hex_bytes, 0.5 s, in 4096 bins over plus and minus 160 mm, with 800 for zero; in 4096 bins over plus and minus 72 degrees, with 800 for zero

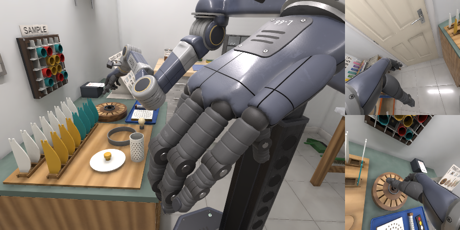R -277 342 919, 0 100 0, -83 0 55, 7, tips 74 58 106, 20 95 122, 5 65 103, -11 66 100, -30 61 89. L 51 126 149, 0 100 0, 94 0 35, 96, tips 15 12 123, 21 -106 124, 4 -106 125, -13 -107 122, -28 -104 102. Base. Camera 485, 2 44 90, 100 -5 0

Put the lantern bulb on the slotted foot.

8008008008008008004305F16578047EE8227FD80F7AF73A81477E6D68597636CD800800800800800800000800800800800800800800800800800800800800800800800800800
